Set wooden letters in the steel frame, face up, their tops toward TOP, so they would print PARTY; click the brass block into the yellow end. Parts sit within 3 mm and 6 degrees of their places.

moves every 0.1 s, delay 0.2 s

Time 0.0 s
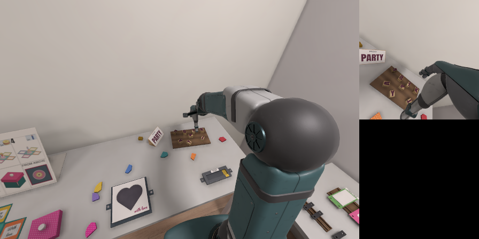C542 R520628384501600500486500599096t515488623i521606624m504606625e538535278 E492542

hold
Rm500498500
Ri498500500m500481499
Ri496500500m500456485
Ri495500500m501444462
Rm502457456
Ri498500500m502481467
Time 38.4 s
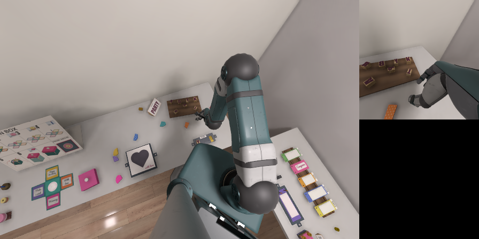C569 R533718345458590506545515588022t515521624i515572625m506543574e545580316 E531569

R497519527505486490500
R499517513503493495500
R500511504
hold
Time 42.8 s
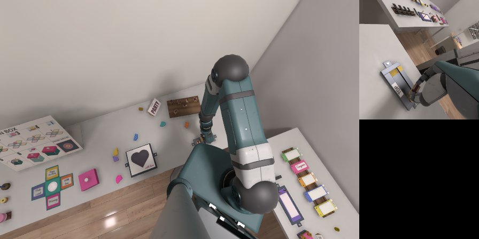C569 R541726300478597507546517413013t515527624i516565625m507545562e537582315 E531569

hold
R500500500
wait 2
R500502500500501500500
R500505500500502499500
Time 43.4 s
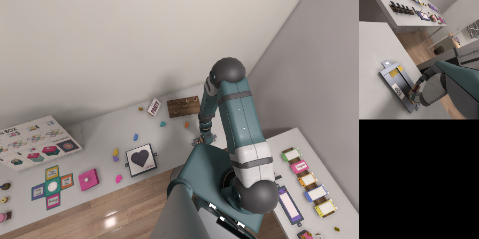C569 R541728300478597506546516413013t515527624i516565625m507545562e537583316 E531569

R500509500
R499512499500501499500
R499510500500501499500
R500507500
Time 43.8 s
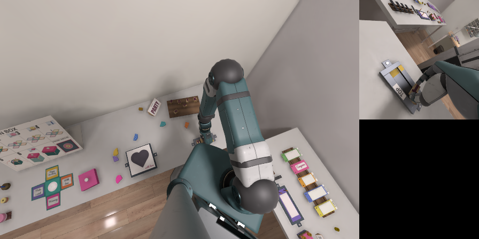C569 R541731300480598507545515412013t515527624i516565625m507545562e536587317 E531569

R501503499
R501502498499500500500
R500503501495500499500
R499504504490500498500t502508498i501492498
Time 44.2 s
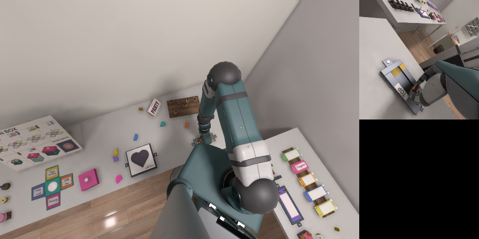C569 R541733300480598506544515412013t515527624i516565625m507545562e536589317 E531569

R498504503492500498500t500503500i500498500
R498503500t500499500i500501500
R498501499500500499500t500497500i500503500
Rt500495500i500505500
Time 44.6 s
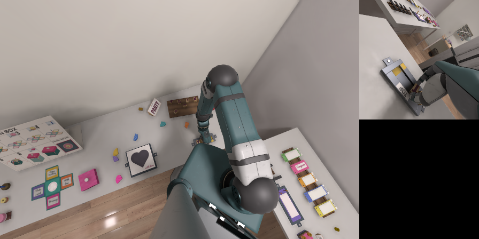C569 R540735300483598497545505411015t515526624i515566626m507545562e535593318 E531569

Rt500495500i500506500m500499505
Rm500498507
Rm500499509
hold
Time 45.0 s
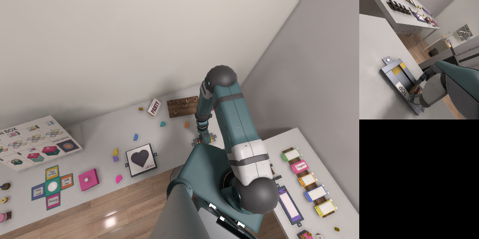C569 R540735300483599497545505411022t515521624i515572625m507543566e535593318 E531569

R500499500m500501505
R500495500
R500487500t500504500i500496500
R500473501500499501500t500505499i500496499
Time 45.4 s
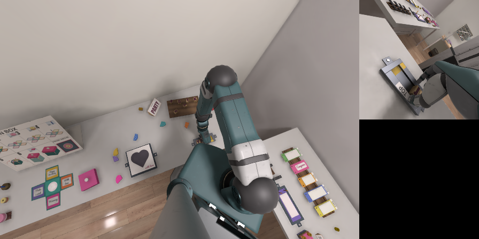C569 R540734300483599497545505411023t515520624i515573625m507544573e535592317 E531569

R499463503501496503500t500504500i500496500
R494466511502488509500t500503500i500497500
R490476519503478515500t500500501i500499500
R485488527504469520500t500503499i500497499
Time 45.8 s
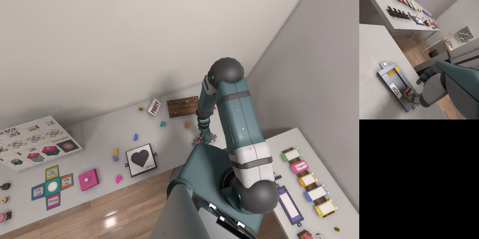C569 R539721303478597497551509414017t515525624i516569625m507544574e536579314 E531569

R483497532506464522500t500499500i500501500
R481502535507460522500
R480502536507458521500
R479502536508457520500
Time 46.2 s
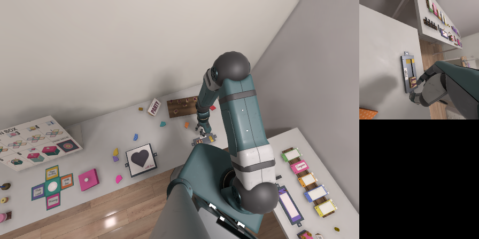C569 R531718315453587486579535449016t515525624i516569625m507544574e536575313 E531569

R479501535508456518500
R478501536509455516500
R477500536509454514500
R476500536509453513500
